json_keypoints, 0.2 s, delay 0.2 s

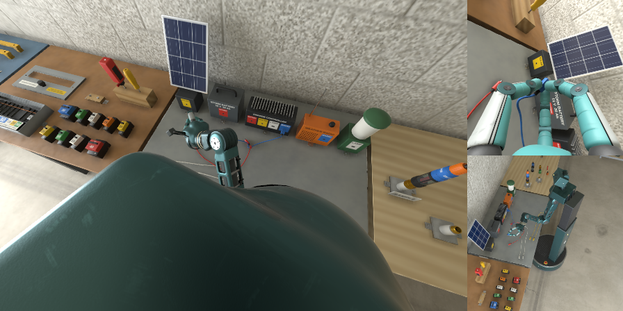R 287 445 172, 42 84 -35, 86 -24 46, 9, tips 0 -15 151, 7 4 149, -13 7 152. Base. Head 41 64. Camera 76 41 720, 33 29 -90, 66 -75 0
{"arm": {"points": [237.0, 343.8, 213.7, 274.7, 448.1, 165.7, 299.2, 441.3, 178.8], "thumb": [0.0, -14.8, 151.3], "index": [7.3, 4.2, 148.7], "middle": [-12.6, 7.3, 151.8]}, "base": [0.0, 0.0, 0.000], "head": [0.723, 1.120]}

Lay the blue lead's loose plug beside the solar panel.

{"arm": {"points": [236.6, 358.4, 217.4, 270.9, 462.9, 168.4, 288.4, 459.5, 177.5], "thumb": [0.0, -10.1, 149.3], "index": [7.4, 4.2, 148.8], "middle": [-8.6, 1.3, 148.8]}}
